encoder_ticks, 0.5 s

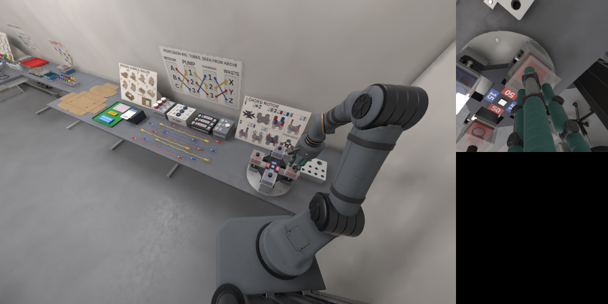R joints 65 -53 22 125 -8 37 13, 418 -201 963, 1 1 -100, -59 -81 -2, 30. Torso joints 806. Base. Camera 15 165 1632, 61 -3 -79, -5 -100 0
2787,1448,2300,3474,1959,2472,2191,30,806,0,0,2048

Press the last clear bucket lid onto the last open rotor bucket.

2779,1458,2238,3463,1932,2560,2169,31,805,0,0,2048
